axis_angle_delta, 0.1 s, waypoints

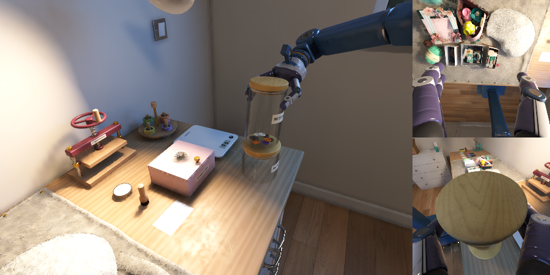R 486 -507 265, 27 86 -44, 96 -30 0, 91, tips 0 -54 146, 12 54 147, -12 54 147. L 666 224 359, 2 0 -100, 0 -100 0, 126, tips 0 75 145, 12 -74 147, -12 -74 147. Camera 320 86 522, 45 -72 -53, -87 -50 -5

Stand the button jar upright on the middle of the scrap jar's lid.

right position: 0.0 -0.4 -0.2; rotation: -0.90 -0.12 -0.43 0.2; gripper: 7.6; thumb: 0.0 3.3 -0.4; index: 0.0 -2.6 -0.1; middle: 0.0 -2.6 -0.1
left position: 0.0 0.1 0.0; rotation: -0.09 1.00 -0.01 0.3
